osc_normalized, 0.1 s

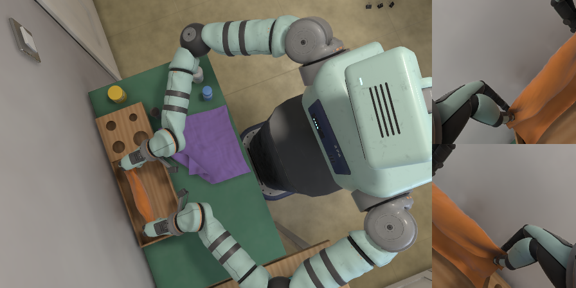R 631 -142 116, 42 0 -91, 91 -1 42, 0, tips 13 30 105, 14 43 105, 6 38 53. L 631 54 116, 42 -1 -91, -91 1 -42, 0, tips 12 -30 105, 14 -42 105, 6 -38 53. Base. Camera 386 -3 1165, -4 -10 -99, -93 36 0

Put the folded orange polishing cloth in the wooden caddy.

[-0.068, 0.001, 0.002, 0.005, 0.102, 0.000, 1.00, 0.000, 0.000, 0.000, 0.000, 0.000, 0.000, 0.000, 0.000, 0.000, -0.068, -0.003, 0.000, 0.002, 0.100, -0.002, 0.99, 0.000, 0.000, 0.000, 0.000, 0.000, 0.000, 0.000, 0.000, 0.000, 0.000, 0.000, 0.000]
